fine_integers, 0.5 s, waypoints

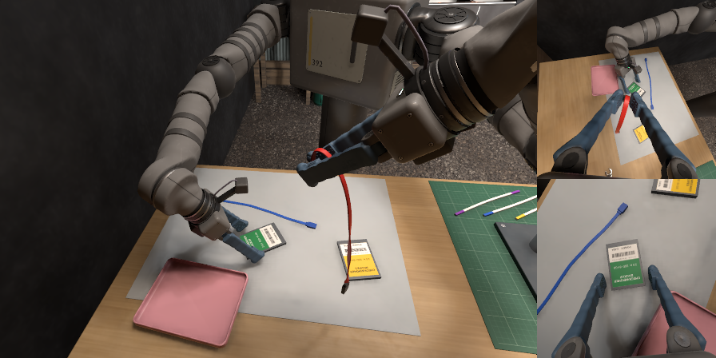R 554 77 24, -46 22 -86, 42 91 1, 84. L 572 254 334, 12 -68 -72, -99 -17 -1, 13. Camera 834 414 573, -56 -52 -65, -65 76 -4
55405,7692,2430,-5607,-25614,-1591,8389,57232,25401,33406,19428,-16387,7876,1342

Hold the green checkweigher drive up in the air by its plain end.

55411,7674,1972,-5614,-25638,-1587,4389,57153,25347,33409,19427,-16385,7878,0
